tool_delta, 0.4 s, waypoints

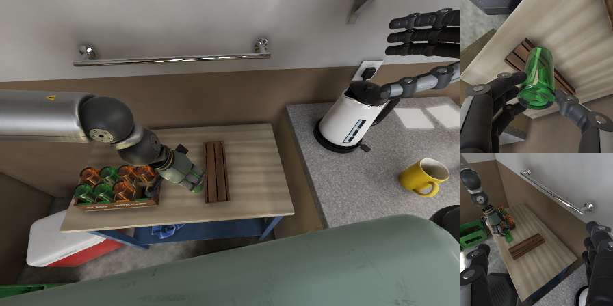R 264 163 285, -79 44 43, 45 -7 89, 126, tips 0 -75 145, 23 74 147, 0 74 147, -23 74 147. L -122 518 266, 24 94 23, -76 4 65, 45, tips 0 32 144, 23 -21 146, 0 -31 147, -23 -19 146. Base. Camera 707, 0 83 55, 100 0 0

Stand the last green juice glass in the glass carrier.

R500500500t500500500i500500500m500500500r500500500 L591611450500500500485t500480495i500512497m500512498r500510497 B500500500
